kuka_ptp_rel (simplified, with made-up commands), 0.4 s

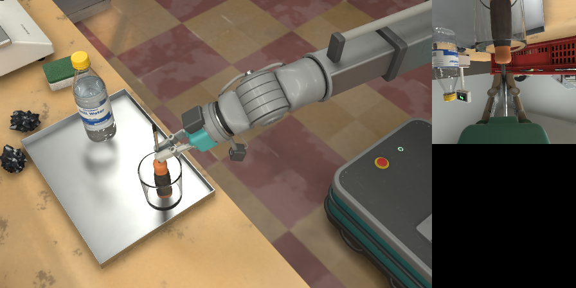R joints -81 113 113 -27 -36 32, 243 844 146, 39 76 -52, -89 46 0, 5. Torso joints 548. Camera -197 1062 801, 48 -37 -79, -60 -80 0

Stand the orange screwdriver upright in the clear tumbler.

PTP_REL {A1 0.00, A2 0.1, A3 0.1, A4 -0.21, A5 0.22, A6 0.21}
GRIP(0.0)
